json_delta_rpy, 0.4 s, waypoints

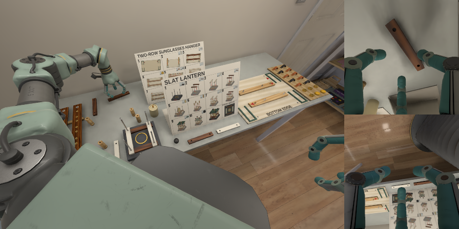R 298 -265 1117, 0 0 -100, -7 100 0, 48, tips 0 -32 147, 28 16 147, -28 16 147. L 479 593 861, -1 -1 -100, 61 80 -1, 65, tips 0 41 146, 35 -20 146, -35 -20 146. Base. Head 24 54. Camera 92 32 1425, 53 24 -81, 41 -91 0

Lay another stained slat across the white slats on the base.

{"right": {"position": {"x": -0.8, "y": -0.3, "z": 0.0}, "rotation": {"roll": 0.1, "pitch": 0.0, "yaw": 0.0}, "thumb": {"thumb_x": 0.0, "thumb_y": -0.8, "thumb_z": 0.6}, "index": {"index_x": 0.3, "index_y": 0.1, "index_z": 0.1}, "middle": {"middle_x": -0.1, "middle_y": 0.1, "middle_z": 0.2}}, "left": {"position": {"x": 3.7, "y": 8.3, "z": -5.5}, "rotation": {"roll": 0.3, "pitch": -0.7, "yaw": 3.2}, "thumb": {"thumb_x": 0.0, "thumb_y": 0.2, "thumb_z": 0.0}, "index": {"index_x": 0.3, "index_y": -0.1, "index_z": 0.0}, "middle": {"middle_x": -0.3, "middle_y": -0.1, "middle_z": 0.0}}}
